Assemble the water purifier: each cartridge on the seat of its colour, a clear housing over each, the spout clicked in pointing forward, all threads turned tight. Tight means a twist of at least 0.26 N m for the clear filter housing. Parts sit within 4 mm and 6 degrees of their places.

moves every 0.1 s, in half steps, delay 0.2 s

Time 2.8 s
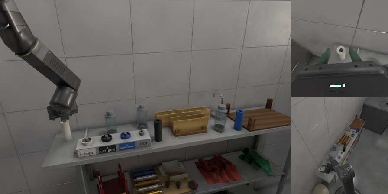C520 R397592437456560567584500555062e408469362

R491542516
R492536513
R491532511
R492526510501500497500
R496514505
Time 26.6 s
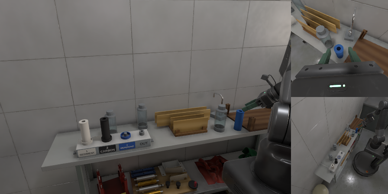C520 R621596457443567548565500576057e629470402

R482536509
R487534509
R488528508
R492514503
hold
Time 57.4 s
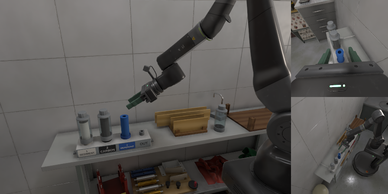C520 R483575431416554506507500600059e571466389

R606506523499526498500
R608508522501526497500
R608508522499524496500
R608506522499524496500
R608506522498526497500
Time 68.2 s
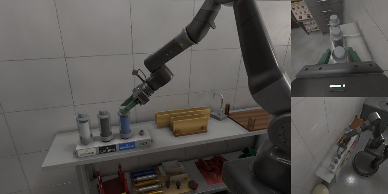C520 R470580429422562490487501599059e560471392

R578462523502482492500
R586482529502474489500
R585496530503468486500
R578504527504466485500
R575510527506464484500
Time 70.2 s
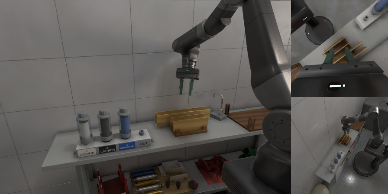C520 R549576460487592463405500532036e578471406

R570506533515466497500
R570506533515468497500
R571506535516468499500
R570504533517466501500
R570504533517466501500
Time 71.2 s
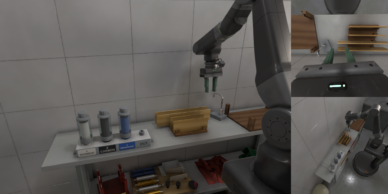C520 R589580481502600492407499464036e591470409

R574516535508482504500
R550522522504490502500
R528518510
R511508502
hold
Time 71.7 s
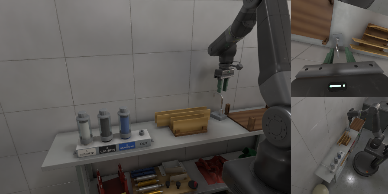C520 R606584490499600499415499448036e597473415

hold
hold
hold
R496498498
R495498496
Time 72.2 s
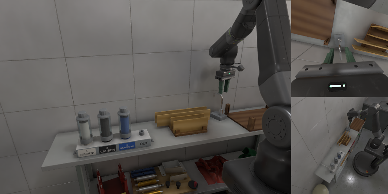C520 R608586491499600500415499448036e598473416

hold
hold
hold
R499518498
R499538498502500499500
R499556498
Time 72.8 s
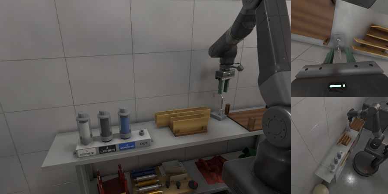C520 R607586490499600500415499448036e597473416

R501564497
R501560497
R501548497
R501538497
R499528498
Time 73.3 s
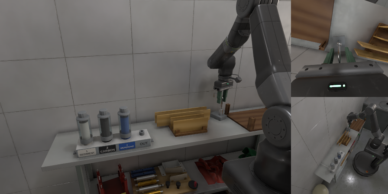C520 R607602490500600500415500448036e597478423

R499516498
hold
hold
R501498497500500500464
hold
hold
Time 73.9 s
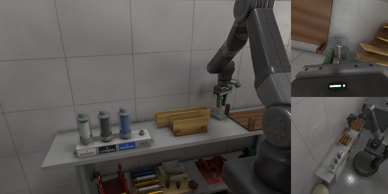C520 R607607490500600500415500448036e596481427

R499498498
hold
hold
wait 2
R499476498
R499452498500498500500
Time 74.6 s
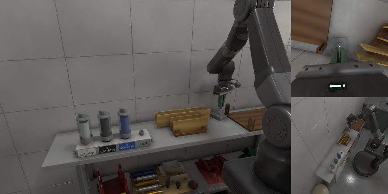C520 R607607490500600500415500448008e596481427

R491430494500494500500
R480420487500488500500
R464424478500476500500
R451440473499466498500
R448458472499464498500
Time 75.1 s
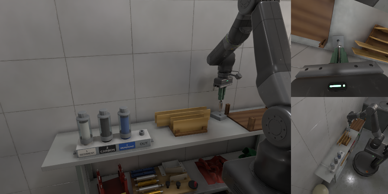C520 R604591489500600500419500442008e595473415

R451472473499462498500
R452482474497462499500
R452486474498462501500
R451488473500462500500
R451492473500462500500
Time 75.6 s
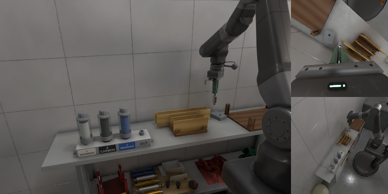C520 R590582481502600499445500417008e590469406

R451494473499464498500
R451496473499464498500
R450498471500462500500
R451500473500462500500
R451500473500462500500
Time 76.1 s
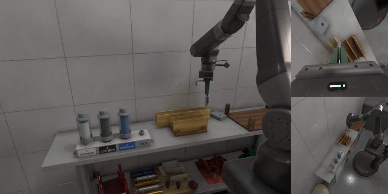C520 R578581475503600499474500403008e586467402

R451500473500462500500
R451500473501464497500
R451500473501464497500
R449500474500462500500
R451500473500462500500
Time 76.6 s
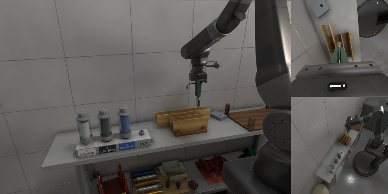C520 R564581467505600501511500401008e581466397

R452500474500462500500
R452500474500464500500
R451502473500464500500
R451502473502462499500
R449500474502462499500
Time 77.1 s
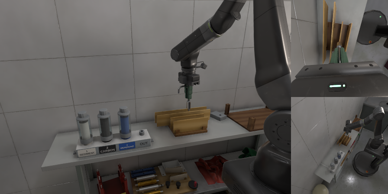C520 R548582460505600503549500413008e576466392

R449500474500462500500
R452500474500462500500
R452500474500462500500
R452500474503462501500
R452500474503464501500
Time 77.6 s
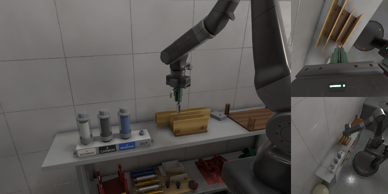C520 R534583452505600505577500436008e571466389

R451500473500464500500
R449502474500462500500
R449502474500462500500
R452502474503462501500
R452502474503464501500
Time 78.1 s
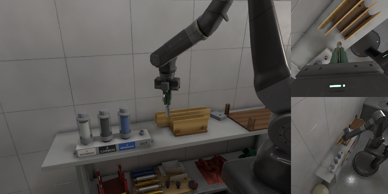C520 R520583445503600508595500468008e565467386

R451504473501464502500
R448506472500462500500
R445508472500462500500
R435514467501466502500
R430520463501472502500
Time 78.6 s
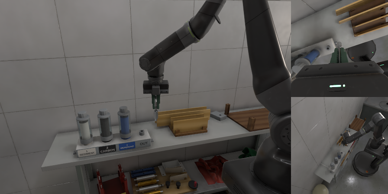C520 R507585439500600510600500500008e560469384

R445526472501482502500
R469528482501492502500
R488520493
R499508498500500500500
hold
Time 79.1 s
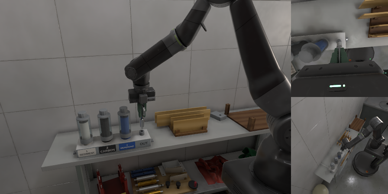C520 R491592430498599511597500522008e549474382

hold
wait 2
R504500499
R506500501
hold
hold
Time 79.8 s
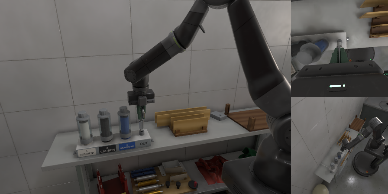C520 R491593431498599510598500522008e549474383

hold
R501498502
R502502503
R502504503
R502506499
R503504493
R505502489
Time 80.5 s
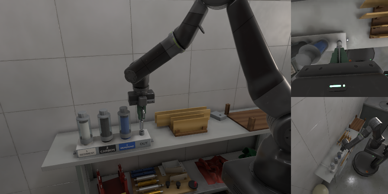C520 R491594431498599510598500522008e548475383

R502502499494500499500
R500502507485500496500
R499504510483500497500
R500504507490498499500
R502500503
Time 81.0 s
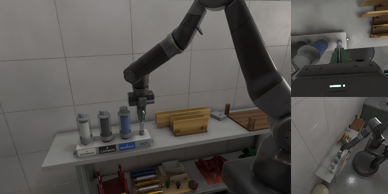C520 R491595432500600504598499522008e546477386

hold
R502498499500500500500
hold
hold
R502508499
R502516499
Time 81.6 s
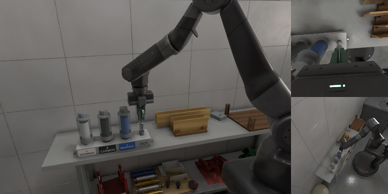C520 R491595433500600501597500523008e546477387

R502518499
R502518499
R503522498
R503528498
hold
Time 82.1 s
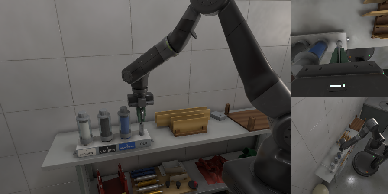C520 R491597433500600500597500523008e544478388

hold
R502512499
R502498499
R502494499
hold
hold
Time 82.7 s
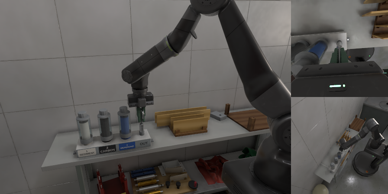C520 R491597433500600500597500523008e545478388

R503498498500500500500
hold
hold
hold
R503498498500500500528
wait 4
R502498499
hold
hold
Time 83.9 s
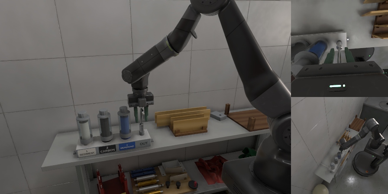C520 R491597433500600500597500523036e545478388

R502492499
R503472501503500501500
R501456502
R502446499504500502500
R502444499
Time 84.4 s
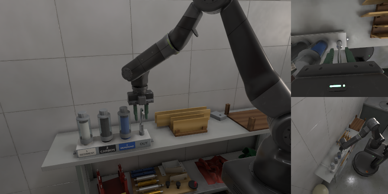C520 R491594433500600501597500523036e546477387

R502442499503500501500
R500442500503500501500
R497440499503496501500
R486446497500490500521
R464462493497478499500
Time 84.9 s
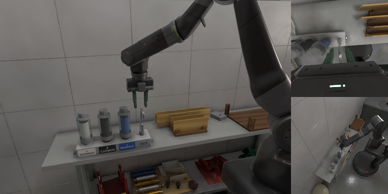C520 R490576433499600504597500524036e555471382

R446482488496470498500
R437500484496468498500
R441516487494470499500
R455532489497476499500
R471540493498484501500
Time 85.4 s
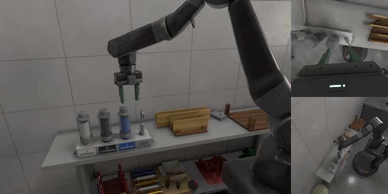C520 R477572430500600501589500546057e549474382

R488538496498492501500
R499532498500482500500
R502516499501442502500
R502504499501424502500
R504500499500454500500
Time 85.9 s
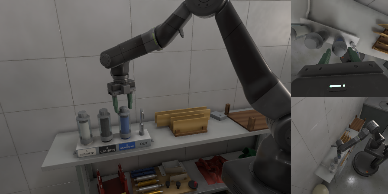C520 R472582429500600500577500564057e541480384

hold
R502498499
hold
R502498499500500500469
hold
hold
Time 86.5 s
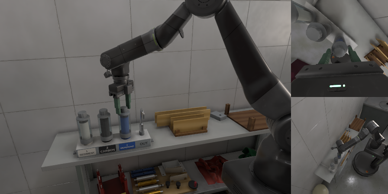C520 R472582429500600500555500583057e540480384

hold
hold
hold
R502498499500518500491
R502498499500560500500
R503500498500594500500
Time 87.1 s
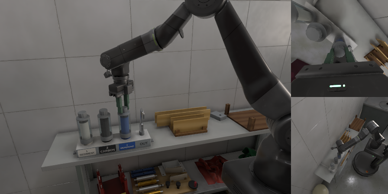C520 R472582429500600500555500583034e540480384

R503500498500608500500
R503500498500610500500
R503500498500608500500
R503500498500608500500
R503500498500610500500
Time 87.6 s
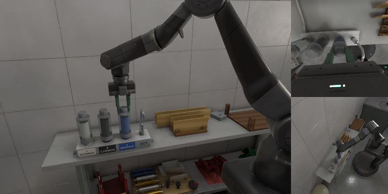C520 R472582429500600500599500515034e540480384

R503500498500610500500
R503500498500608500500
R503500498500608500500
R503500498500610500500
R503500498500610500500
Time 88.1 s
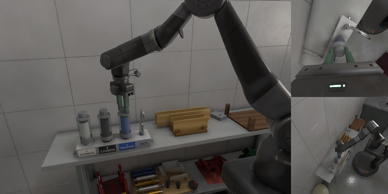C520 R472583429500600500563500423034e540480384

R505500497500610500500
R505500497500610500500
R505500497500608500500
R505500497500608500500
R505500497500610500500
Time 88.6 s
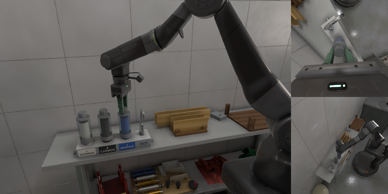C520 R472583429500600500455500411034e540480384

R505500497500610500500
R505500497500608500500
R505500497500608500500
R504500495500610500500
R502500496500610500500
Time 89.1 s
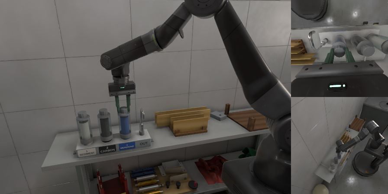C520 R472583429500600500401500484034e540480384

R502500496500608500500
R503500498500608500500
R503500498500610500500
R503500498500610500500
R502500496500610500500
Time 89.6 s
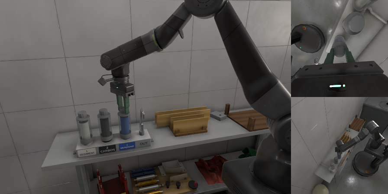C520 R472583429500600500437500577034e540480384

R502500496500592500500
R503498498500548500500
hold
R503498498500502500500
hold
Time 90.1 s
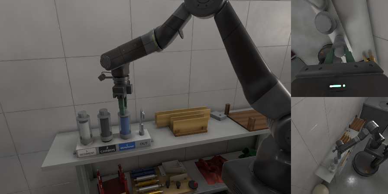C520 R472583429500600500516500599034e540480384

hold
R503498498500498500513
hold
hold
hold
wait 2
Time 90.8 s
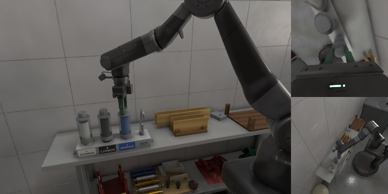C520 R472583429500600500516500599037e540480384

R502498499500482500500
R502498499500440500500
R502498499501406502500
R502498499501394502500
R502498499500390500500
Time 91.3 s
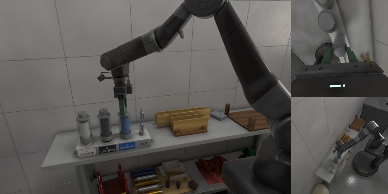C520 R472583429500600500495500600047e540480384

R502500499499390498500
R502500499500392500500
R503498501500392500500
R503498501500390500500
R502498499500390500500
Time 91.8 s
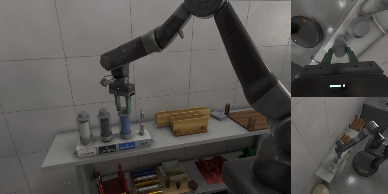C520 R472583429500600500412500547047e540480384

R502498499500392500500
R502498499500392500500
R502498499500390500500
R502498499500390500500
R503498498500392500500
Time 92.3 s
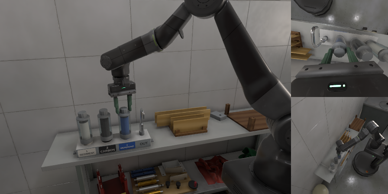C520 R472583429500600500415500447047e540480384

R504498499500392500500
R502498499500390500500
R502498499500390500500
R502500499501392502500
R503498501501392502500
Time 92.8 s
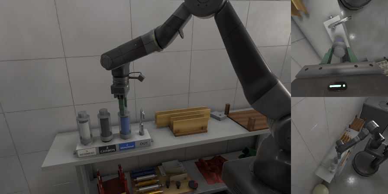C520 R472583429500600500504500400047e540480384

R503498501500390500500
R502498499500390500500
R502500499500392500500
R502498499500392500500
R502498499501390502500
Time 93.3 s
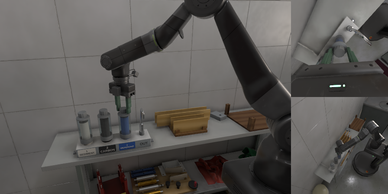C520 R472583429500600500588500453047e540480384

R503498498501390502500
R503498498500392500500
R502498499500392500500
R502498499500408500500
R503498501500450500500
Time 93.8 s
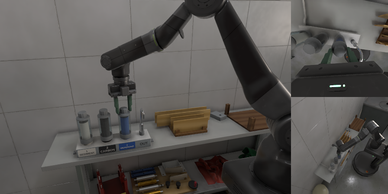C520 R472583429500600500579500561047e540480384

hold
hold
R502498499501500502479
hold
hold
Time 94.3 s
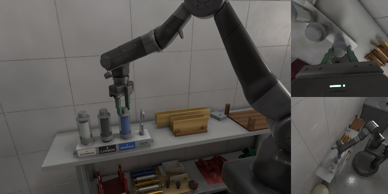C520 R472583429500600500555500583047e540480384

hold
hold
hold
R503500498500518500491
R503500498500562500500
R502500499500596500500
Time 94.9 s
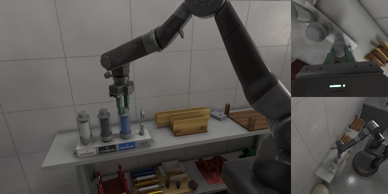C520 R472583429500600500556500583034e540480384

R502500499500606500500
R503500498500608500500
R503500498500610500500
R503500498498610501500
R503500498498608501500
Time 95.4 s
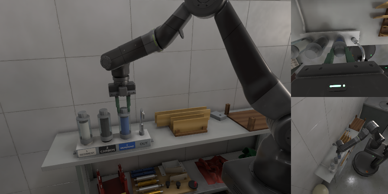C520 R472583429500600500599500516034e540480384

R503500498498608501500
R503500498498610501500
R503500498498610501500
R503500498498610501500
R503500498498610501500
